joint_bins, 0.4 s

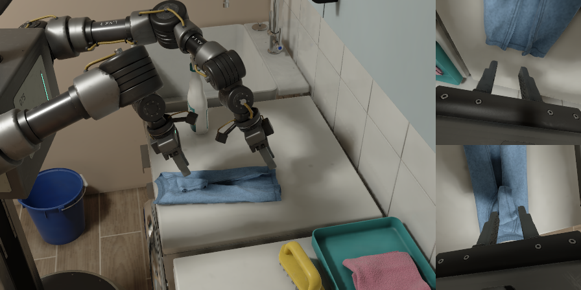R joints 114 -10 -114 108 -69 -5 15, 479 16 89, 37 -5 -93, 17 -98 12, 34. L joints 99 3 -107 66 -62 -6 -21, 707 43 90, 44 -9 -90, -5 99 -12, 38. Torso joints 700. Base. Camera 613 -1078 995, -3 80 -61, 100 2 -3

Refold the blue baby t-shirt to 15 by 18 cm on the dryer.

132 158 133 160 142 113 94 98 139 142 142 148 97 132 173 103 128 128 128 128
